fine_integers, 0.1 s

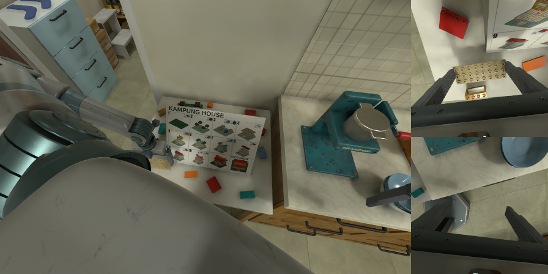R 443 -359 311, 0 0 -100, 0 -100 0, 128. L 252 405 63, 0 0 -100, 44 -90 0, 121. Base. Head 34 58. Camera 111 38 800, 43 30 -85, 56 -83 0
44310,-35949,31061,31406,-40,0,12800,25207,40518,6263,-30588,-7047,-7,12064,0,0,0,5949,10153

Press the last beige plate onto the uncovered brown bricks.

44276,-35946,31079,31415,-40,6,12800,25333,47276,9250,-30573,-7157,18,11052,9,3,3,5955,10153
